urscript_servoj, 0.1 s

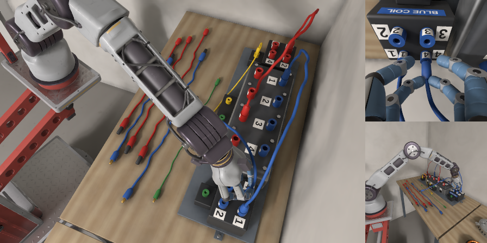R joints 92 44 74 20 37 -126, 325 -789 141, 19 -46 -87, 93 37 1, 33, tips 18 -25 146, 18 25 146, -18 11 144, -18 -10 144. Torso joints 362. Base. Camera 30 -827 852, 41 34 -85, 64 -77 1
servoj([1.6012, 0.7698, 1.2837, 0.3411, 0.6394, -2.2037])
rq_move(188)
set_thumb([0.018, -0.025, 0.146])
set_index([0.018, 0.025, 0.146])
set_middle([-0.018, 0.011, 0.144])
set_ring([-0.018, -0.010, 0.144])
set_torso([0.362])
set_base([0.000, 0.000, 0.0000])

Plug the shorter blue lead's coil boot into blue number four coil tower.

servoj([1.5999, 0.7889, 1.2792, 0.3313, 0.6439, -2.1955])
set_middle([-0.018, -0.009, 0.134])
set_ring([-0.018, 0.009, 0.134])
set_base([0.000, 0.000, -0.0001])
